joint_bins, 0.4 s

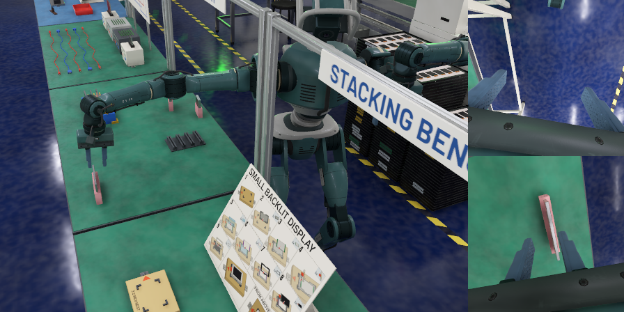R joints 94 88 -88 36 -98 88 -64, 251 -809 136, 2 -11 -99, 21 -97 11, 36. L joints 125 37 -97 103 -59 98 -113, 395 132 312, 0 0 -100, 0 100 0, 110. Torso joints 347. Base. Camera 1506 -521 960, -83 11 -55, 14 99 0

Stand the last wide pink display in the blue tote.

114 123 120 121 144 114 129 84 128 128 128 128 128 128 128 255 128 128 128 128
